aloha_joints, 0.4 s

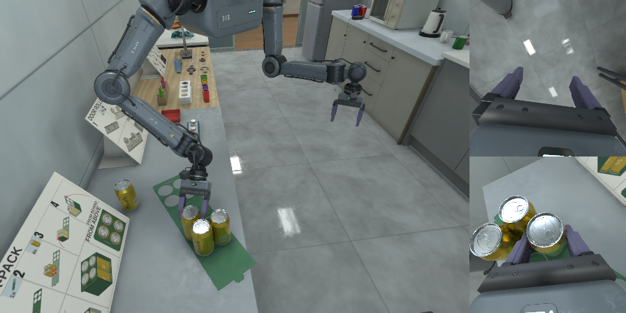R joints -7 53 -54 94 46 -61 -100, 345 -494 86, 44 -61 -65, -81 -58 -1, 65. L joints 5 -6 9 98 15 -98 83, 466 267 170, 9 -14 -99, -96 -29 -5, 94. Torso joints 649. Base. Camera 843 -756 784, -57 53 -63, 70 72 -2
[0.081, -0.106, 0.165, 1.710, 0.258, -1.710, 1.445, 1.00, -0.117, 0.930, -0.938, 1.636, 0.797, -1.061, -1.748, 0.69, 0.649, 0.000, 0.000, 0.000]

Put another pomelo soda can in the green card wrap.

[0.081, -0.106, 0.165, 1.710, 0.258, -1.710, 1.445, 1.00, -0.117, 0.931, -0.940, 1.638, 0.802, -1.062, -1.751, 0.83, 0.649, 0.000, 0.000, 0.000]
